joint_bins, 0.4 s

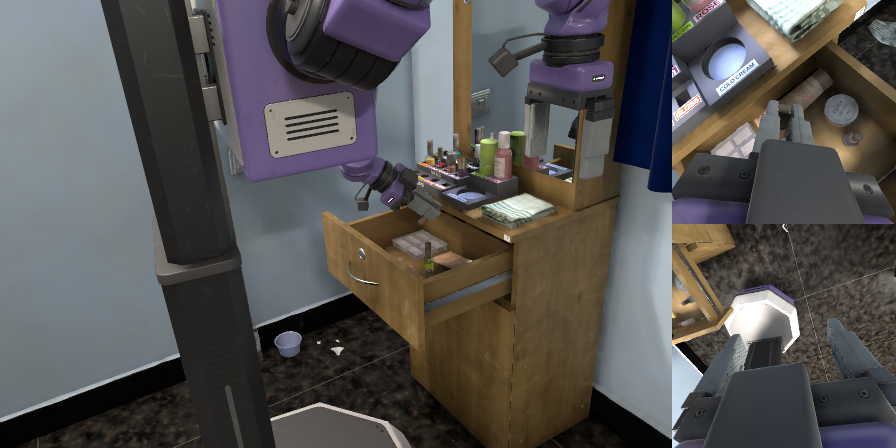R joints 153 47 26 135 -46 -69 77, 366 -214 919, 0 0 -100, 0 -100 0, 94. L joints 97 24 7 121 -48 78 -74, 404 219 672, 73 -24 -64, -55 -76 -34, 14. Torso joints 699. Base. Camera -116 -764 1159, 26 87 -41, 94 -33 -9

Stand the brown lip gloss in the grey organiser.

128 128 128 128 128 128 128 255 124 146 133 127 97 181 130 1 128 128 128 128
